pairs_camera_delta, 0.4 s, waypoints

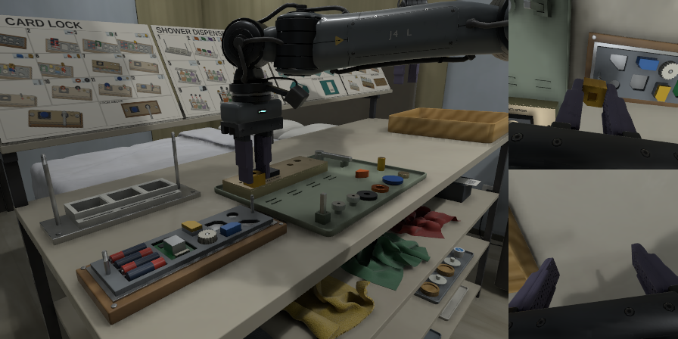R 495 -293 1074, 3 96 29, -73 22 -65, 94. L 0 6 569, 4 96 29, -77 22 -60, 27. Base. Camera 271, -3 -96 -29

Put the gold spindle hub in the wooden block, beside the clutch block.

R: position x=+0 y=+0 z=+0 | L: position x=-59 y=+32 z=-40 rotation rx=+0.0 ry=-3.2 rz=-0.5 grip=-9 | base forward=+0 left=+0 turn_left=+0.0
